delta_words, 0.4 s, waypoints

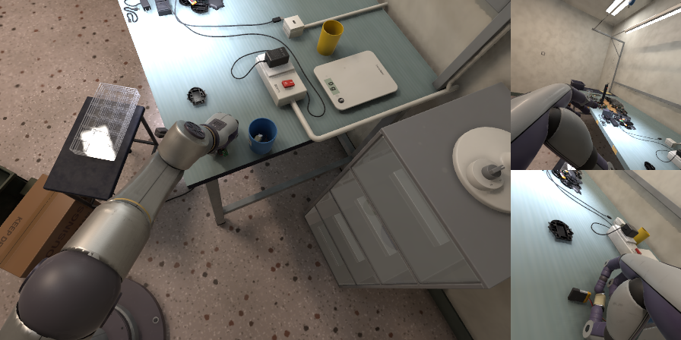R -49 706 367, 7 100 2, 46 -4 89, 2, tips 17 33 113, 25 69 114, 5 33 87, -11 29 77. L -466 403 208, 66 52 54, 44 33 -84, 106, tips 17 12 136, 28 -115 137, 6 -116 138, -18 -116 134. Camera 1456, 6 92 38, 100 -6 0

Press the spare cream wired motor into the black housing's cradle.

R right 3 near 2 tipaway 0 close 1t500501499i500497498m500500500r500500500 L right 0
